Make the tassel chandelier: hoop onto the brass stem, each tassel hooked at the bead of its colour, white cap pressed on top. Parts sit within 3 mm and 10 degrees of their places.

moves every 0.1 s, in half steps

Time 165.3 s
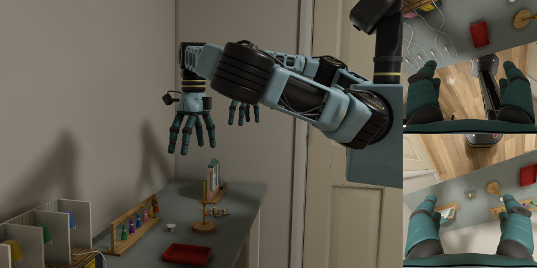C507 R541529601500600500446500416112t519434631i519566631m481566631r481434631e617487610 L498536503500600500554500584112t519566631i519434631m481434631r481566631e521493431

R502500499 L502498499
B502501505
B506503516
B511507533
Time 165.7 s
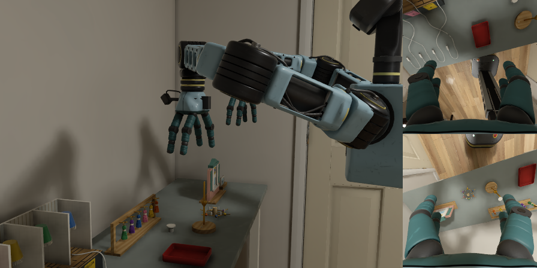C507 R539529599500600500447500415112t519434631i519566631m481566631r481434631e613487610 L498536501500600500552500585112t519566631i519434631m481434631r481566631e521493429

B516510548
B521513560
R498498494 B524515568
B525516572
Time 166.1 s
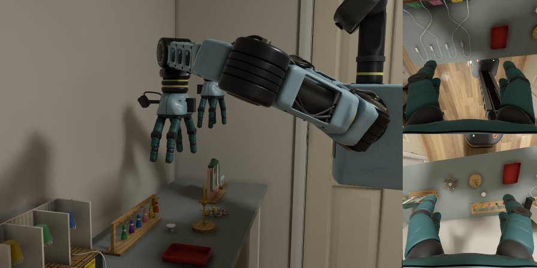C507 R509530580500600500464500407112t519434631i519566631m481566631r481434631e585487606 L487536476500600500535500594112t519566631i519434631m481434631r481566631e524493412

B524516572
L508498498 B522515566
B519513557
B515510544
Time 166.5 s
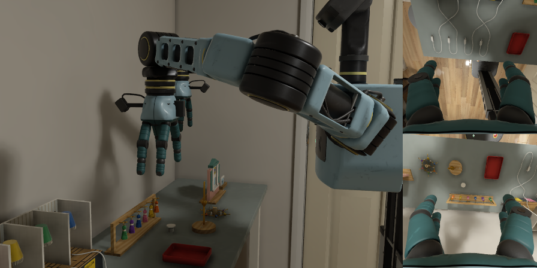C507 R485529556500600500482500402112t519434631i519566631m481566631r481434631e554487595 L482537449500600500518500598112t519566631i519434631m481434631r481566631e531493393

B510506529
B505502513
hold
hold
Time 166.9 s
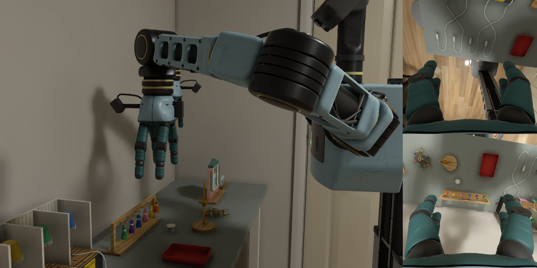C507 R481529552500600500485500401112t519434631i519566631m481566631r481434631e546487592 L482536445500600500514500599112t519566631i519434631m481434631r481566631e533493388

hold
hold
R499500496
hold
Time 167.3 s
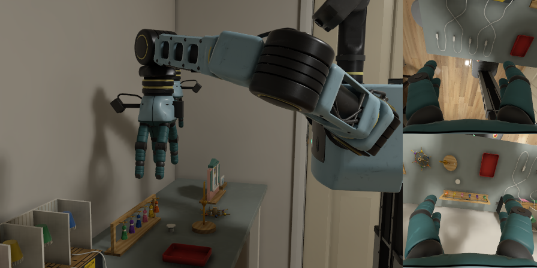C507 R481529552500600500485500401112t519434631i519566631m481566631r481434631e546487591 L482537445500600500514500599112t519566631i519434631m481434631r481566631e533493388

hold
hold
hold
R501500498496498501500
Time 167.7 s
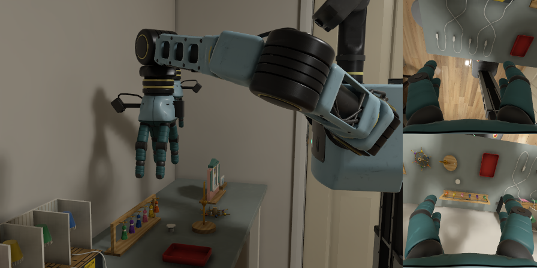C507 R481529552500600500485500401112t519434631i519566631m481566631r481434631e546487591 L482536445500600500514500599112t519566631i519434631m481434631r481566631e533493388

R499504488488494501500
R495508474476488504500
R491510459463482508500e502516514
R484508444450478514500e508520521
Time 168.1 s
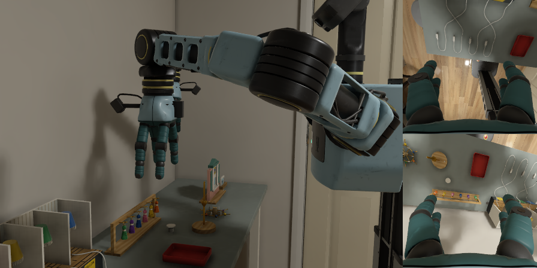C507 R479531546498599485493485401112t519434631i519566631m481566631r481434631e546489593 L482536445500600500514500599112t519566631i519434631m481434631r481566631e533493388

R479498433436474522500e509526526
R471482427423476530500e513536534
R463460427412480541500e520544542
R449436437404490551500e525548545
